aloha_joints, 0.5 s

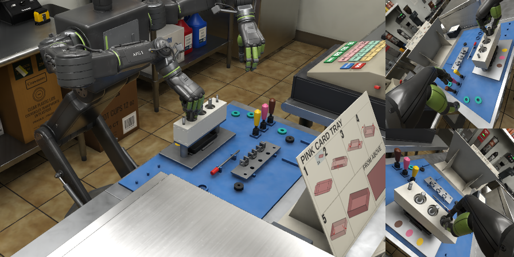R joints 108 31 -101 124 63 -77 89, 433 -44 160, 2 0 -100, 99 17 2, 1, tips 15 34 124, 16 56 126, 7 45 63, -10 43 56, -22 42 51. L joints 92 74 -72 118 94 -70 11, 433 259 220, 0 -1 -100, -82 58 0, 55, tips 15 -12 125, 24 -82 125, 6 -82 125, -10 -40 66, -21 -39 60. Torso joints 380. Base. Camera 1179 -1021 908, -51 67 -55, 79 61 0
[1.607, 1.288, -1.263, 2.063, 1.632, -1.228, 0.194, 0.57, 0.015, -0.012, 0.125, 0.024, -0.082, 0.125, 0.006, -0.082, 0.125, -0.010, -0.040, 0.066, -0.021, -0.039, 0.060, 1.882, 0.545, -1.768, 2.168, 1.096, -1.340, 1.553, 0.01, 0.015, 0.034, 0.124, 0.016, 0.056, 0.126, 0.007, 0.045, 0.063, -0.010, 0.043, 0.056, -0.022, 0.042, 0.051, 0.380, 0.000, 0.000, 0.000]

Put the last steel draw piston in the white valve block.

[1.607, 1.288, -1.263, 2.063, 1.632, -1.228, 0.194, 0.58, 0.015, -0.013, 0.125, 0.024, -0.081, 0.125, 0.007, -0.082, 0.125, -0.010, -0.040, 0.066, -0.021, -0.039, 0.059, 1.875, 0.545, -1.767, 2.169, 1.089, -1.342, 1.554, 0.09, 0.015, 0.028, 0.124, 0.015, 0.062, 0.126, 0.007, 0.045, 0.062, -0.011, 0.043, 0.055, -0.021, 0.042, 0.052, 0.380, 0.000, 0.000, 0.000]
